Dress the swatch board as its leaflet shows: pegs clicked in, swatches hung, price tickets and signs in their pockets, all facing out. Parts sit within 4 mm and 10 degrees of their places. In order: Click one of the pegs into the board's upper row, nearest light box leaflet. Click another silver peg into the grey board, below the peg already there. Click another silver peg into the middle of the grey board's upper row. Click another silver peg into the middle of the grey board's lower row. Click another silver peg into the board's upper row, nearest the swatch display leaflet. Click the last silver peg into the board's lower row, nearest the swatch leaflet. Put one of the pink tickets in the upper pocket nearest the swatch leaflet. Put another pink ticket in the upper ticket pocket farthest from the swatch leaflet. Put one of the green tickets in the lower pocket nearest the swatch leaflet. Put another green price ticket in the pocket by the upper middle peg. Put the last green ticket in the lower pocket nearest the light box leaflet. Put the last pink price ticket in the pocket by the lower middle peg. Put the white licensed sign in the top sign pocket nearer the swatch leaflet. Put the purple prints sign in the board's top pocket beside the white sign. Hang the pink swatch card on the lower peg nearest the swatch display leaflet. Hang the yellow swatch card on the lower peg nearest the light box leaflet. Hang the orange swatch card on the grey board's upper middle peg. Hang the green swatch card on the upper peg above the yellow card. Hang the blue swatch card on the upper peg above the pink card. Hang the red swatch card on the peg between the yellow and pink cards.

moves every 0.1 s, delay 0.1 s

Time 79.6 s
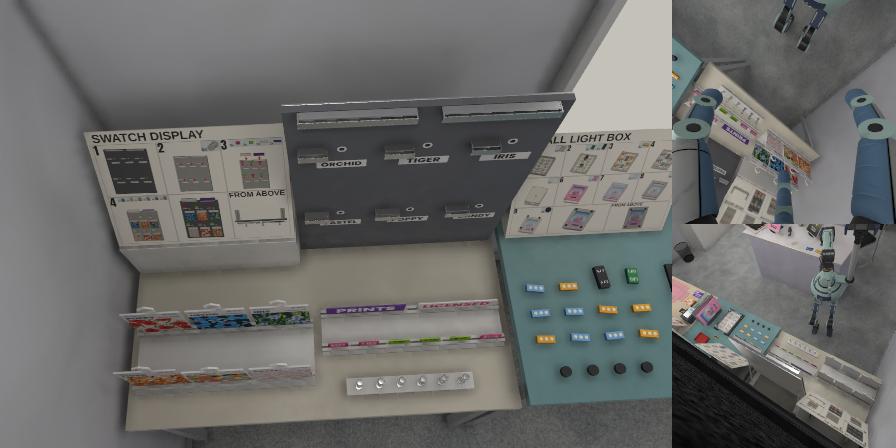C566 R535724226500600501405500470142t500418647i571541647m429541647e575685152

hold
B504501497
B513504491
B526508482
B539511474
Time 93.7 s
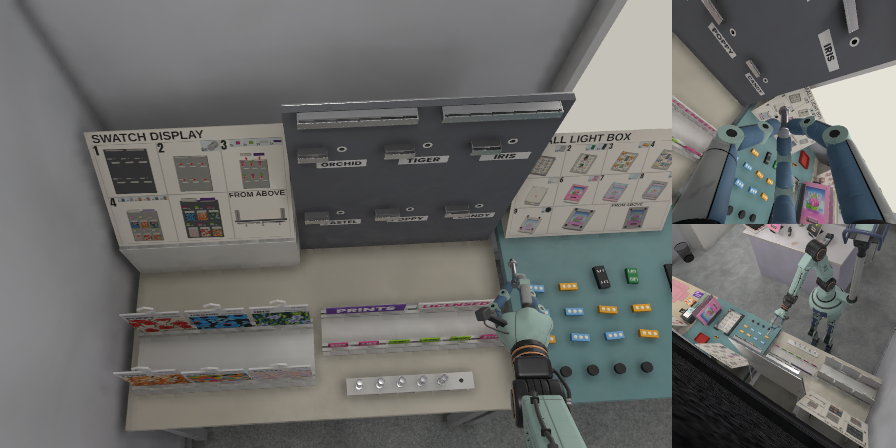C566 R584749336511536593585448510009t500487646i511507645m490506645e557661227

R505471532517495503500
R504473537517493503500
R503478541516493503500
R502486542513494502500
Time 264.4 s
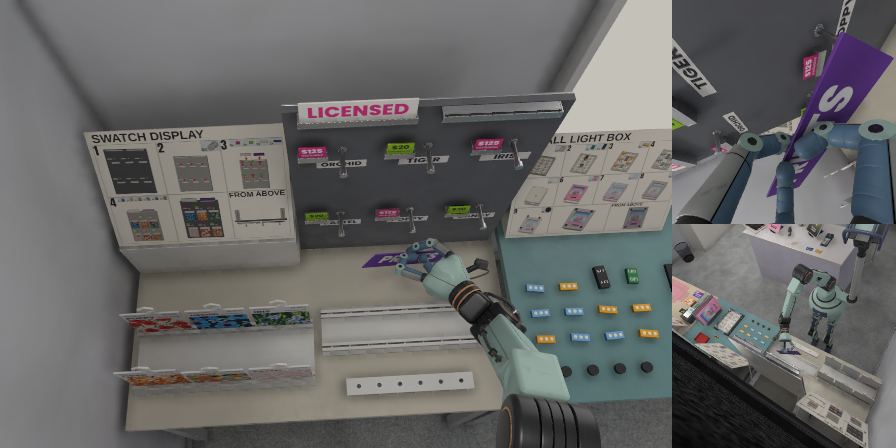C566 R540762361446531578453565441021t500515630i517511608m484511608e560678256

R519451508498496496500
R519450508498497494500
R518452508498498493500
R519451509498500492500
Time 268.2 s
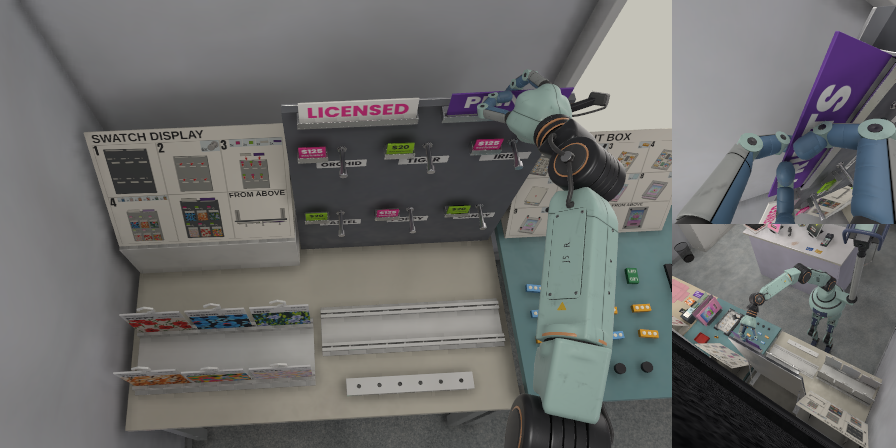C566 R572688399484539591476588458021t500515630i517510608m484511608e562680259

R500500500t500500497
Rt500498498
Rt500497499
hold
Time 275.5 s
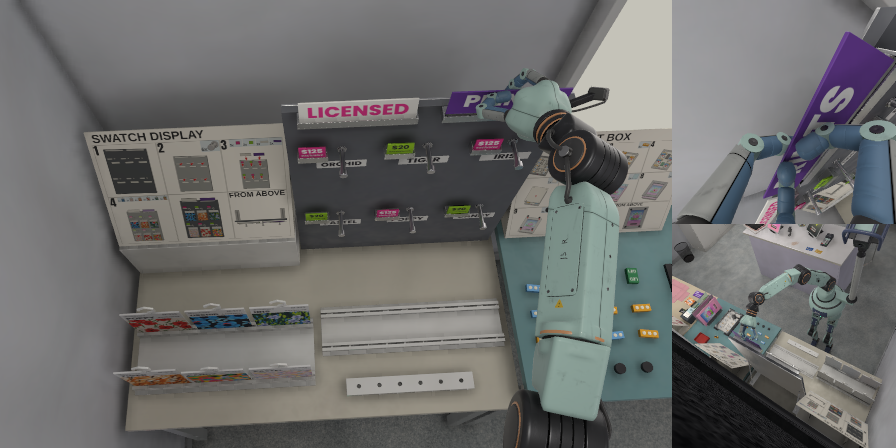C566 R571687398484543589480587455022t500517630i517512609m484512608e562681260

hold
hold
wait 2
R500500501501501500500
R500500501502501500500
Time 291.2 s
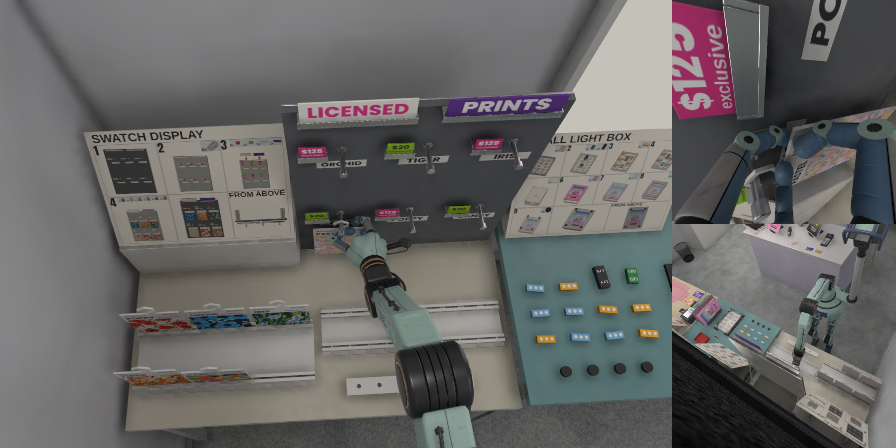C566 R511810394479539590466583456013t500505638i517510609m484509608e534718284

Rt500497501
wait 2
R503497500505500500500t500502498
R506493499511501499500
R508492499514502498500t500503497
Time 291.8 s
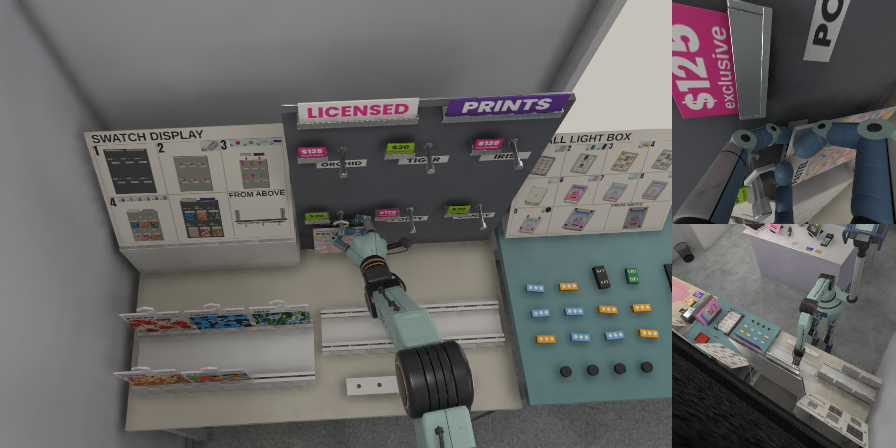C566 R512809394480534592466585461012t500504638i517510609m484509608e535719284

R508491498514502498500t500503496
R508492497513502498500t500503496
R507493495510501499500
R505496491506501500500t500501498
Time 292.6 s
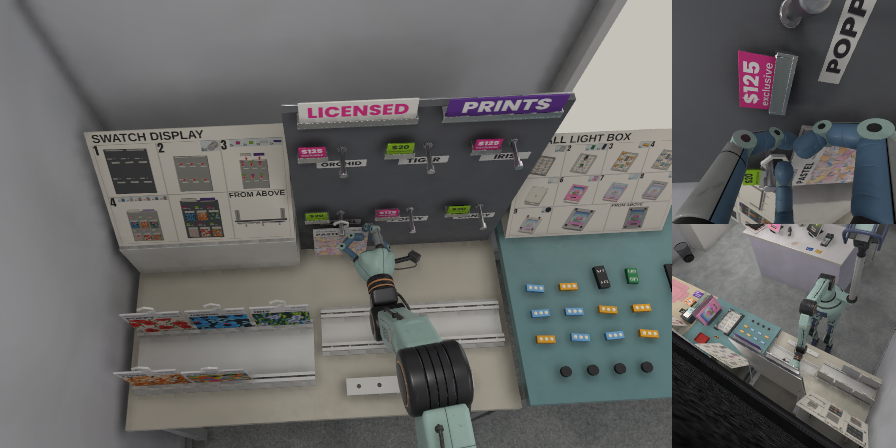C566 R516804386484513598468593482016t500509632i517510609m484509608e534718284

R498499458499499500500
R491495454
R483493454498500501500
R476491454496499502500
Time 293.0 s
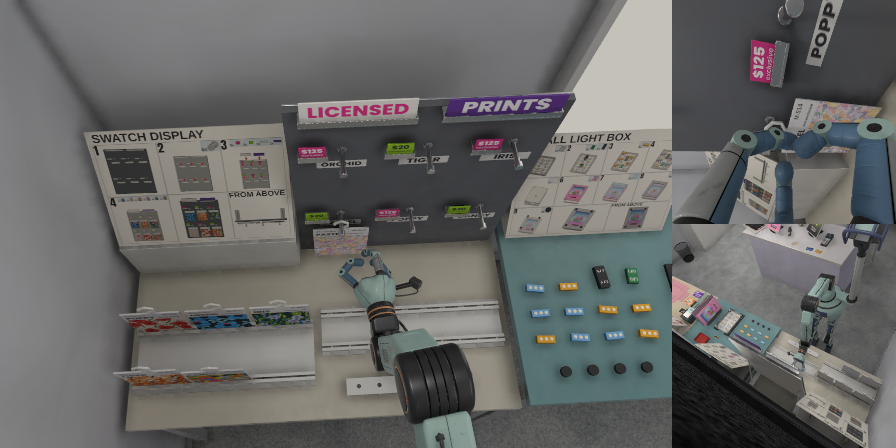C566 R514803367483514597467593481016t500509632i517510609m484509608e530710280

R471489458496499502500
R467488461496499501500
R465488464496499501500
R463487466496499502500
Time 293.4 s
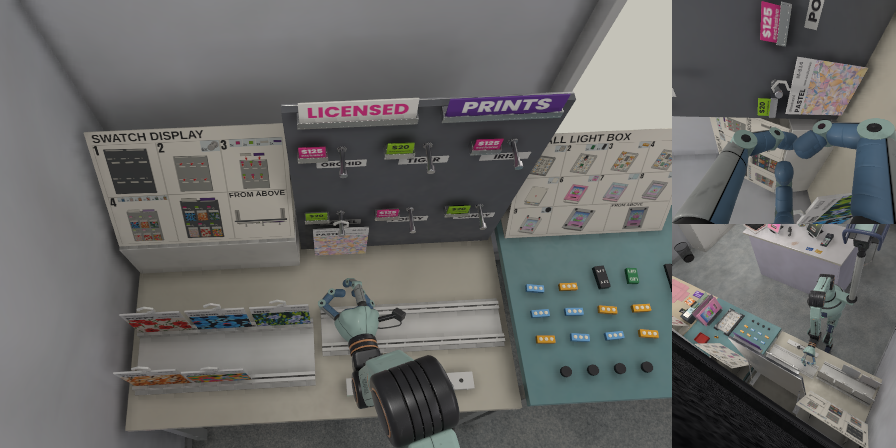C566 R501798349481520596466590475016t500509632i517510609m484509608e520700271

R461487468496499502500
R461488469496499501500
R459487469496499501500
R459488470495499502500
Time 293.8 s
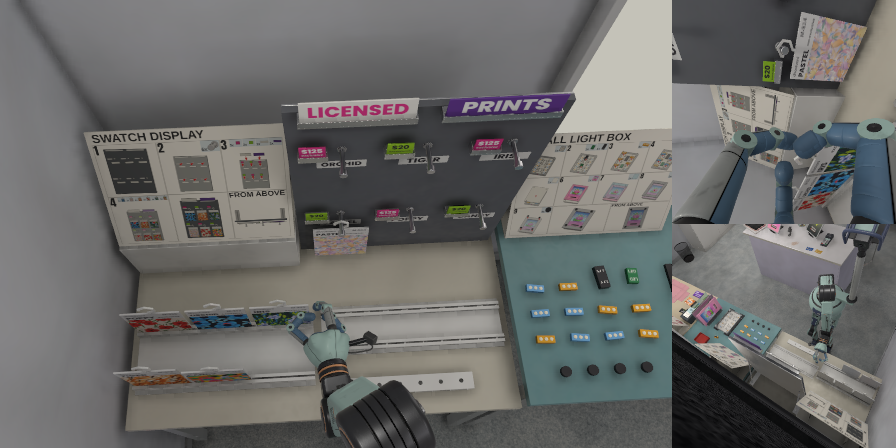C566 R483793335479525595464588469016t500509632i517510609m484509608e510691259

R458489471495499502500
R458491472496499502500
R458493472496499502500
R458497471496499501500
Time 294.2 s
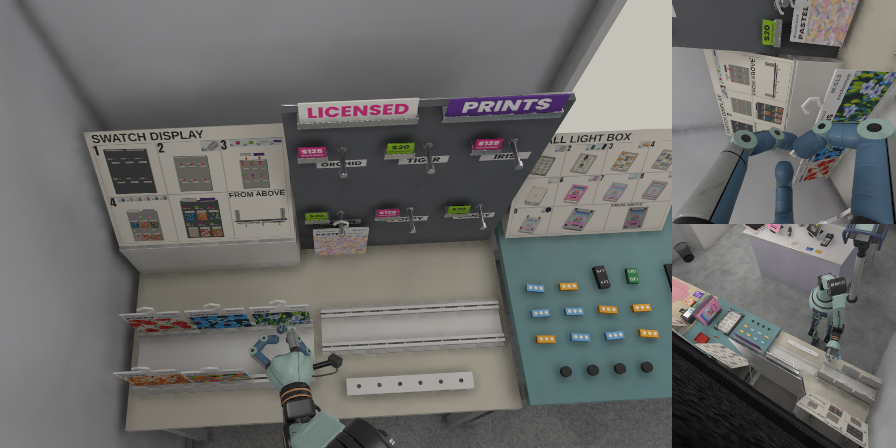C566 R465788321477531592461584462016t500509632i517510609m484509608e501686247

R459501472496499501500
R461510475496499502500
R467520479497499501500
R478528486498500501500
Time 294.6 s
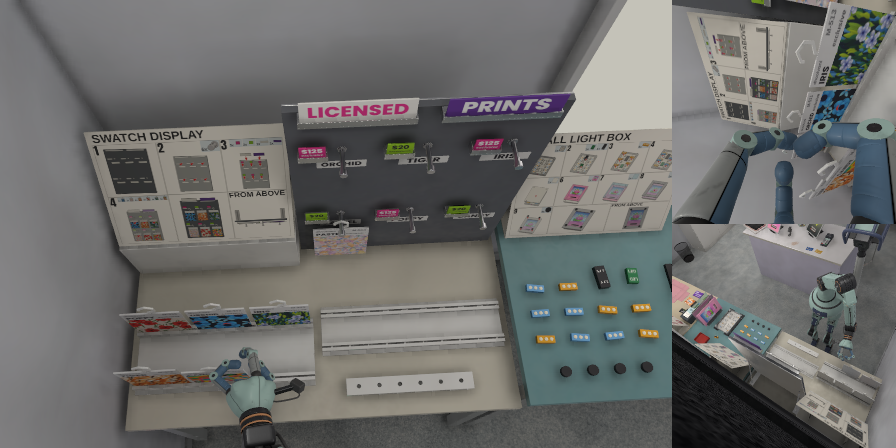C566 R447791309475535590460581457016t500509632i517510609m484509608e491689240

R487533491
R494528496499499500500
R498519499
R501509500
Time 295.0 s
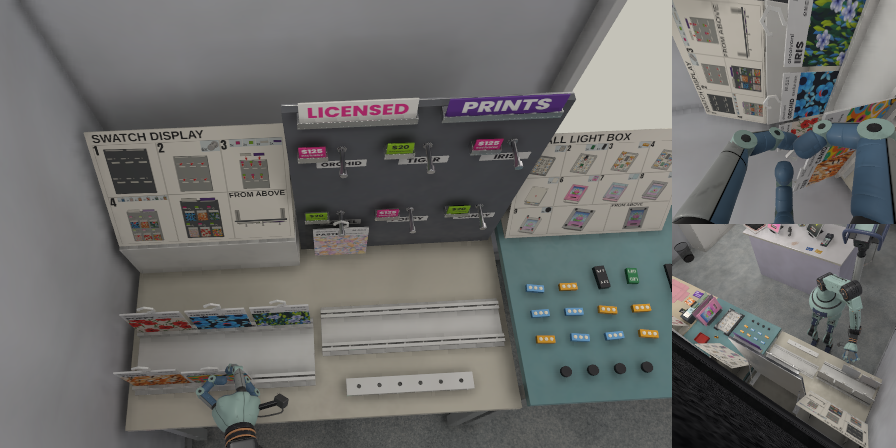C566 R441803306475537589460580456016t500509632i517510609m484509608e484699241

hold
hold
hold
Rt500489508
hold
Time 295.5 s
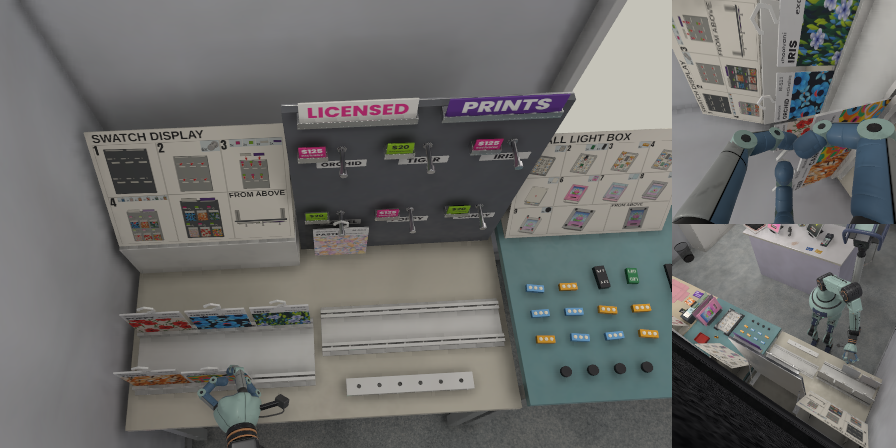C566 R442805306475537589460580455015t500507634i517510609m484509608e484699241

hold
hold
Rt500499501
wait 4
R498505504
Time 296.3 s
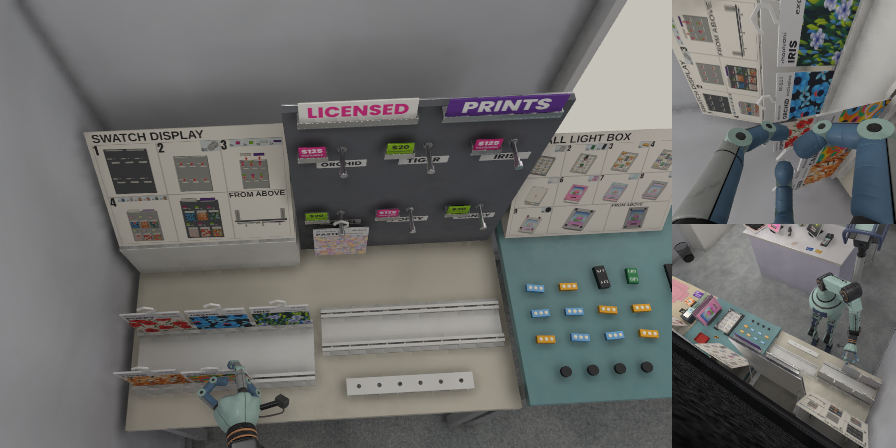C566 R442805306475537589460580455011t500498641i517510609m484509608e484699241

R496511509500501500500
R495519509501501500500
R495523507501501500500
R496521506
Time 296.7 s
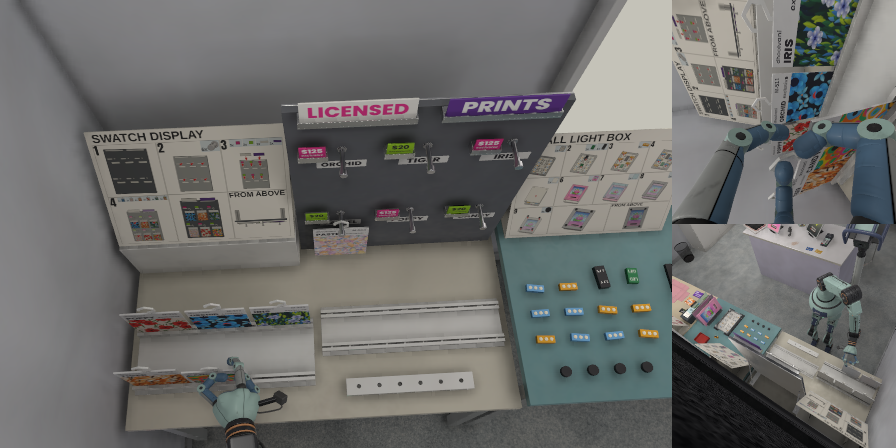C566 R440811309476536590460580456011t500498641i517510609m484509608e481707244

R497515505
R499507503
hold
hold
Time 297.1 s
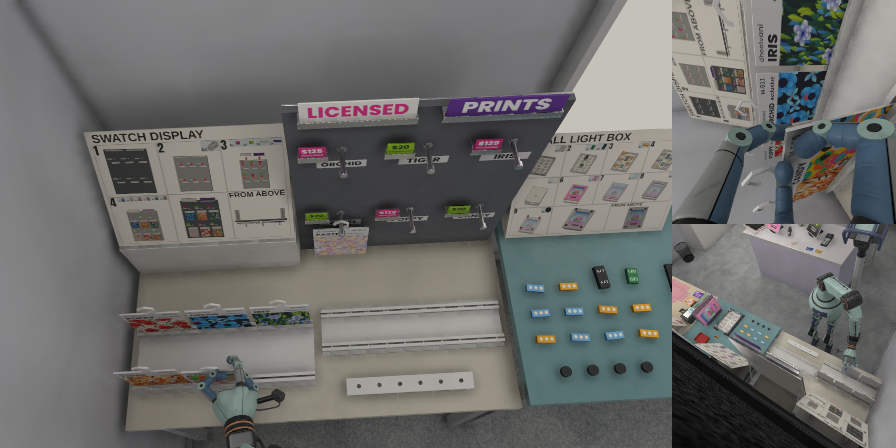C566 R439816311476536590459580457011t500498641i517510609m484509608e479711246

hold
hold
R500501500t500509494
Rt500517489
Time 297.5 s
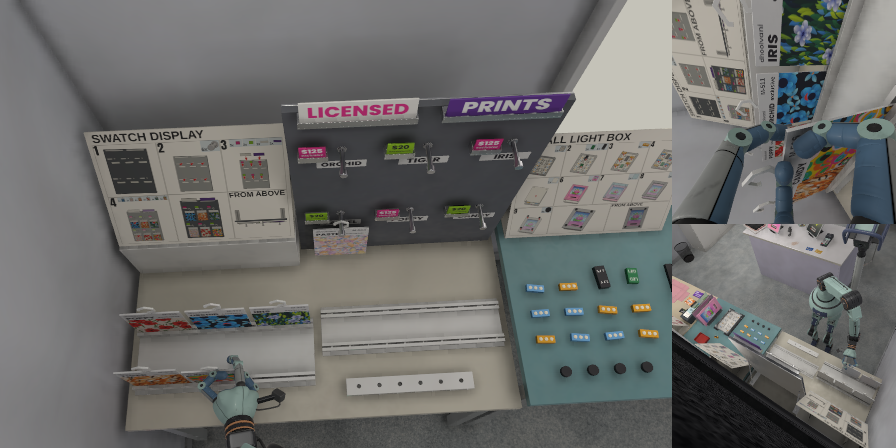C566 R439816311476536590459580457011t500498641i517510609m484509608e479711246

Rt500516489
Rt500511491
Rt500506493
Rt500506493
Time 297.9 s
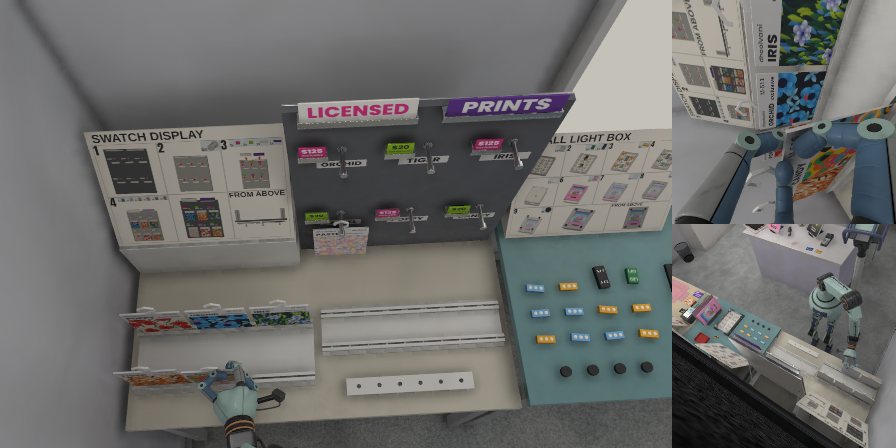C566 R439816311476536590459580457018t500512631i517510608m484510608e479711246

Rt500507492i500499500
Rt500508491
Rt500509490
Rt500510489
hold
R500500500
R500499500
R500493500
R500486500
R500479499
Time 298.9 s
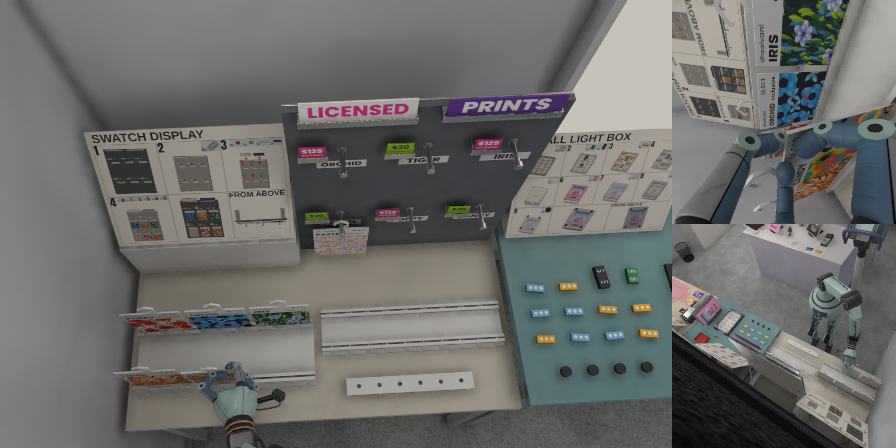C566 R439814311476536590459580457019t500513631i517510608m484511608e480708245

R501474500
R505469501
R512466503
R526469507
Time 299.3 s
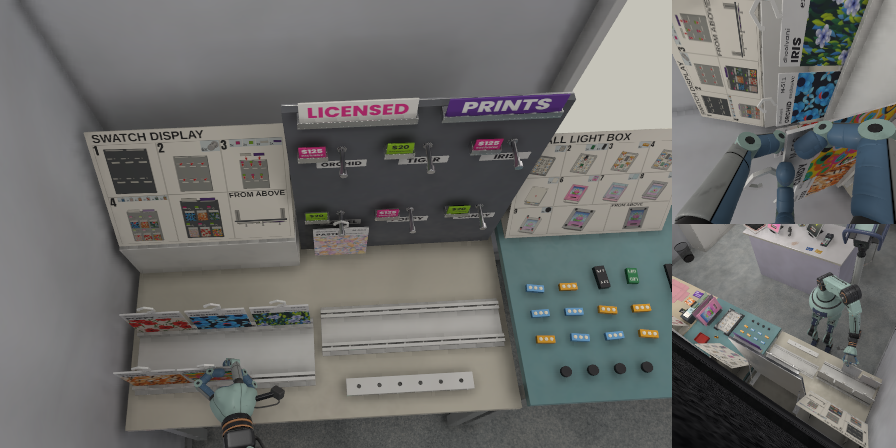C566 R441802311476536590459581457019t500513631i517510608m484511608e487697243

R539475511
R546483514
R549491514
R551496514
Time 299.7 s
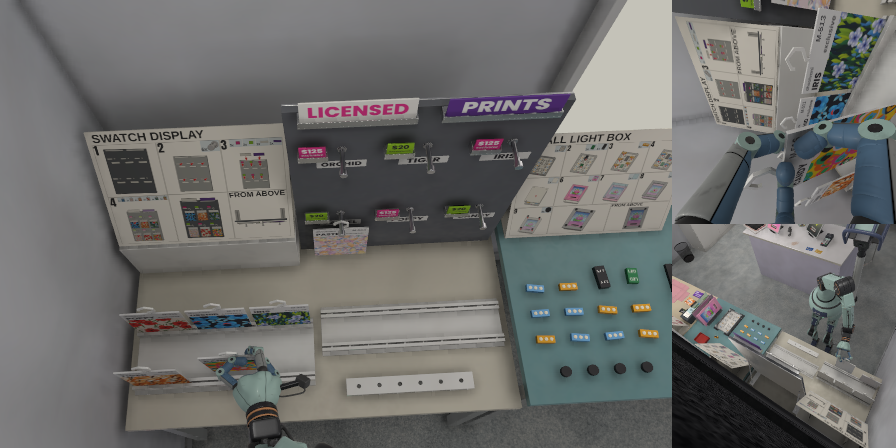C566 R458792316476536590459580457019t500513631i517510608m484511608e500687246

R552498515
R552501516
R552503515
R552504515
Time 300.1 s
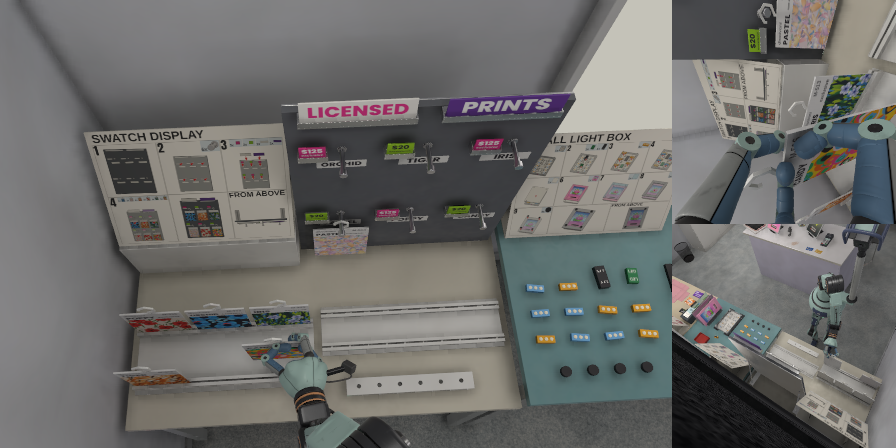C566 R481792323476536590460581457019t500513631i517510608m484511608e513685254

R551504515499501501500
R550506515
R550506515
R551507516
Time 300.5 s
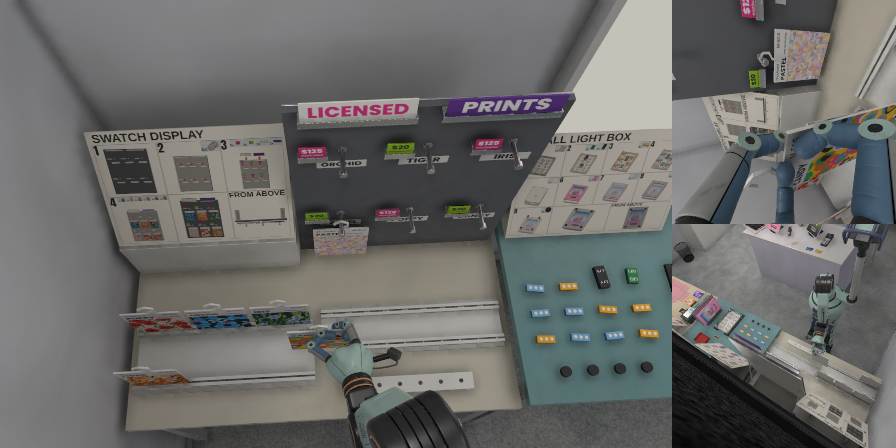C566 R504794329476537590459580456019t500513631i517510608m484511608e528686262

R551507516
R550508517
R549507517
R549508517
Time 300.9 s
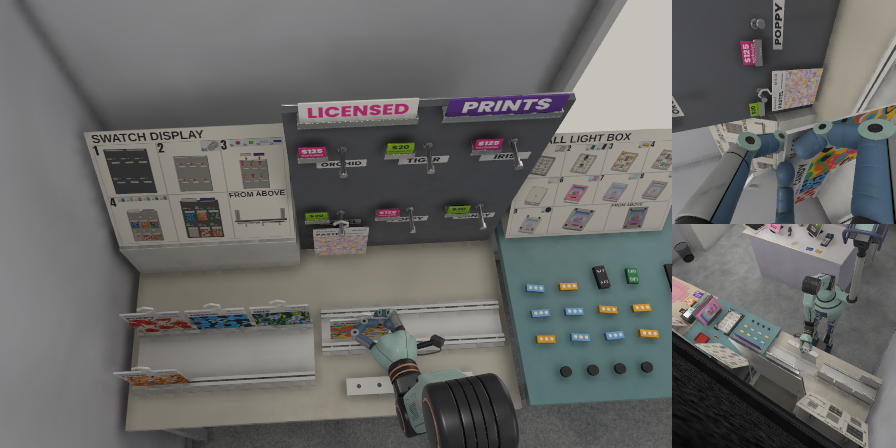C566 R527797337476537590459580456019t500513631i517510608m484511608e545689268

R549508517
R550508518
R550509519
R549508520
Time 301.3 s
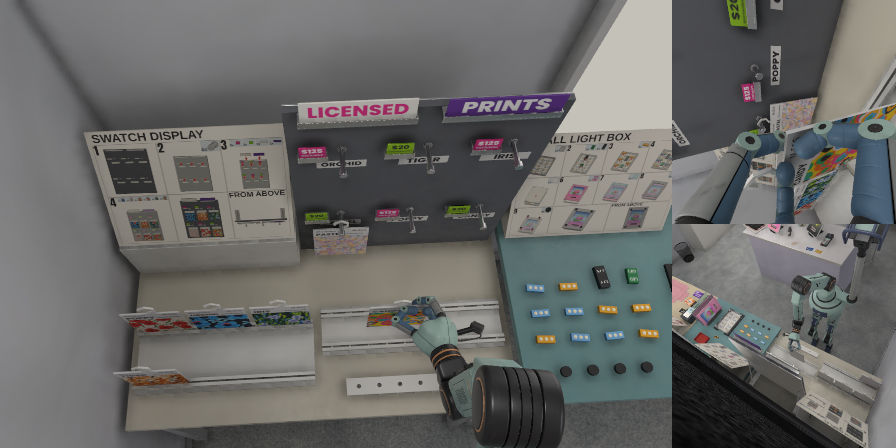C566 R549801345476537590459580456019t500513631i517510608m484511608e562694271

R548508521
R548508523
R546508524
R546509526
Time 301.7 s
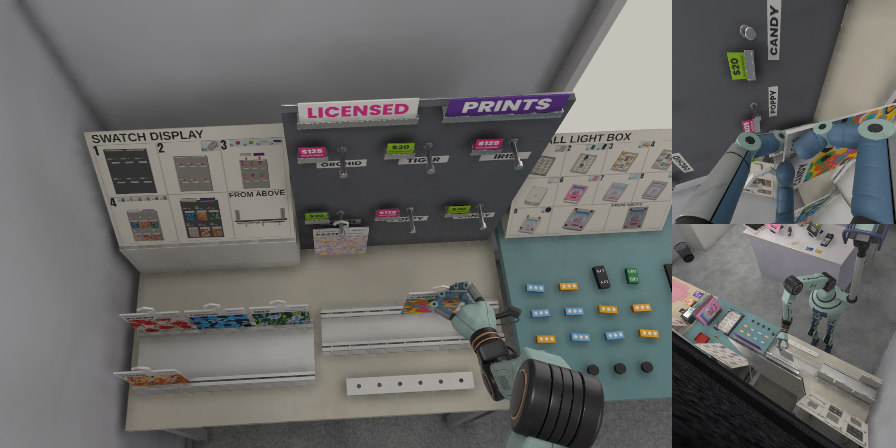C566 R571805354476537590459580456019t500513631i517510608m484511608e575701273

R543508528
R539507533
R535506538
R524505538
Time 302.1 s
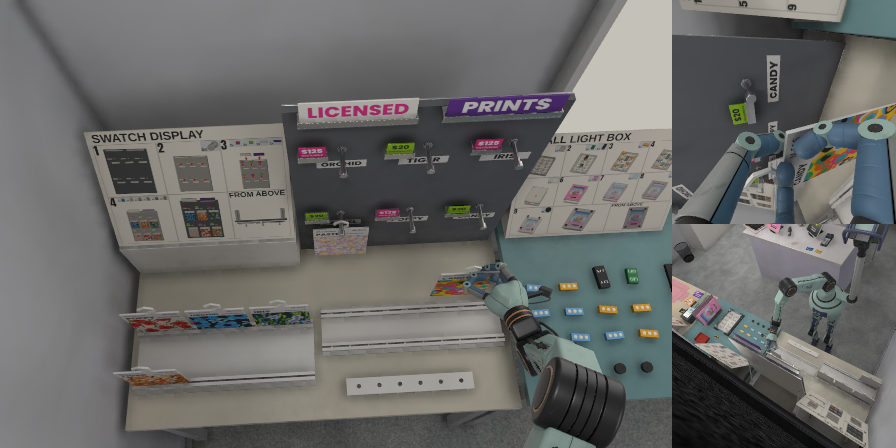C566 R589808368476537590460580456019t500513631i517510608m484511608e584711275

R513503537
R504501529
R499499519
R498499510500501501500
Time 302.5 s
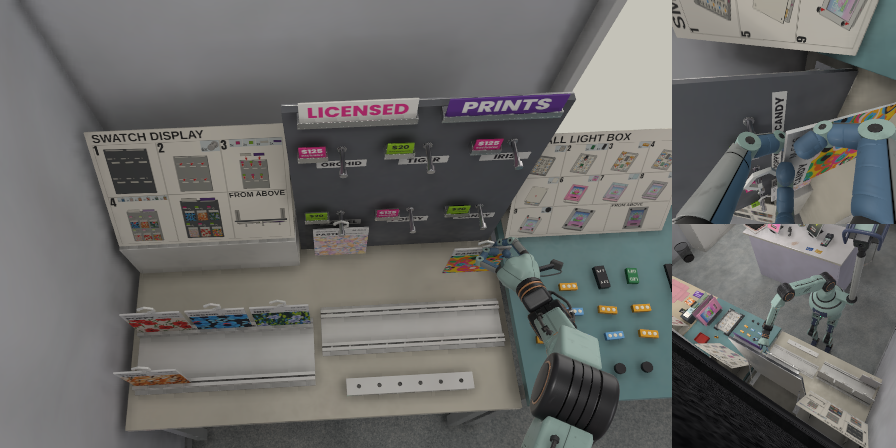C566 R595810382476537590460580456019t500513631i517510608m484511608e585718278

hold
hold
hold
hold
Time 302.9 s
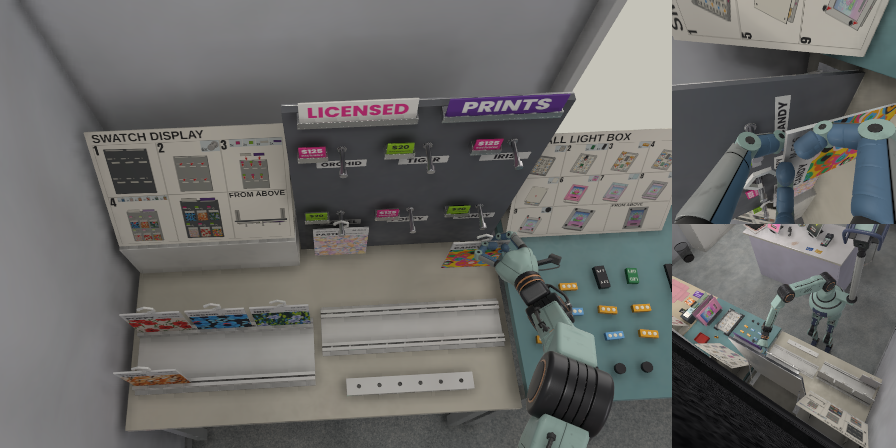C566 R594809384477537590459580456019t500513631i517510608m484511608e584719278

hold
hold
R500500508499499499500t500501498i500499500m500499500
R500500516t500502498
R500500519
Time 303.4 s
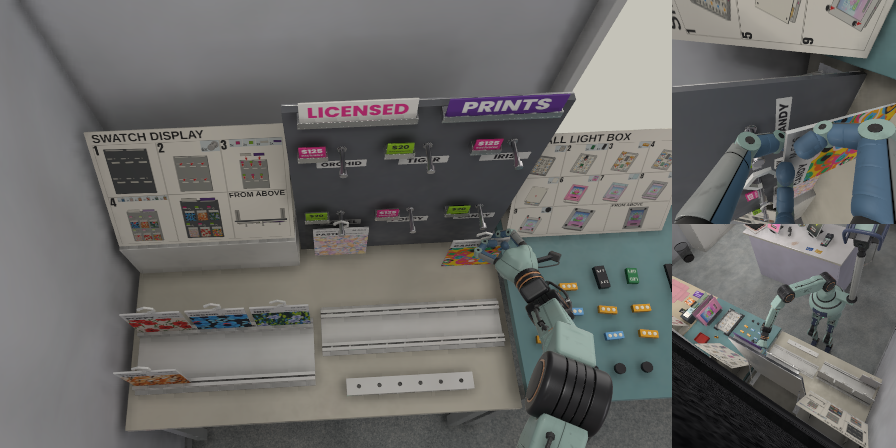C566 R594809387476538589460580455019t500512632i517510608m484511608e584721279

R499500520500500499500
R499500519
R499500517
R499501513
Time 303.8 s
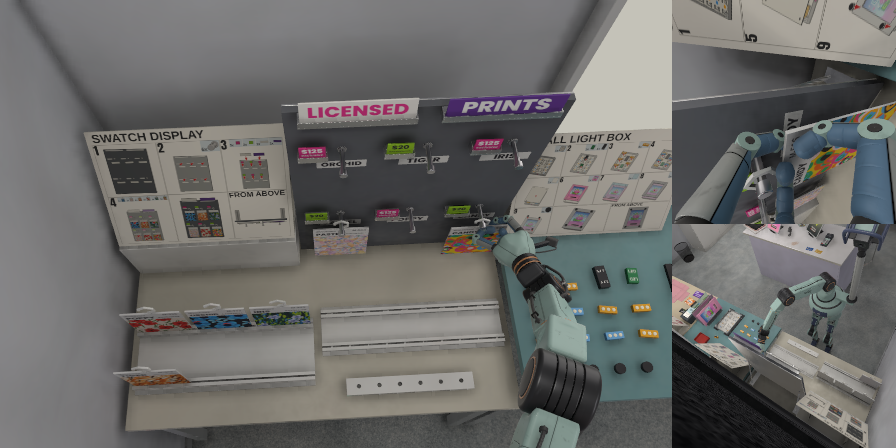C566 R594810395476538589460580455018t500512632i517510608m484511608e583726281

R499502508
R500504504
R501503502
hold
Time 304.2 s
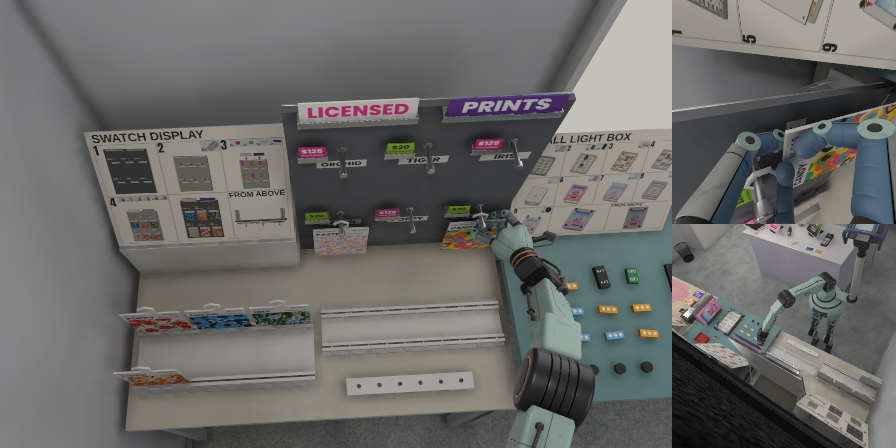C566 R594811398476538589460580455018t500512632i517510608m484511608e583729282

R500501500
hold
hold
Rt500494505
